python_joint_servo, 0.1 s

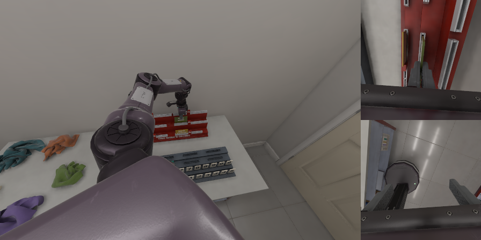R joints -19 125 24 122 -71 28 140, 399 -319 444, 0 0 -100, 0 -100 0, 110. L joints 76 64 -106 49 -64 13 53, 453 604 187, 0 0 -100, 43 90 0, 3. Torso joints 928. Base. Head 57 46. Camera 99 69 839, 37 58 -73, 84 -55 0
right.servo_j([-0.340, 2.184, 0.413, 2.125, -1.245, 0.482, 2.438])
right.gripper.move(0.110)
left.servo_j([1.327, 1.123, -1.845, 0.853, -1.117, 0.234, 0.925])
left.gripper.move(0.003)
torso.move(0.928)
base.move(0.000, 0.000, 0.000)
head.move(0.994, 0.811)

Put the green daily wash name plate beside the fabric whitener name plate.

right.servo_j([-0.338, 2.182, 0.412, 2.127, -1.246, 0.481, 2.438])
left.servo_j([1.295, 1.110, -1.842, 0.836, -1.089, 0.242, 0.928])
left.gripper.move(0.000)
head.move(0.992, 0.811)
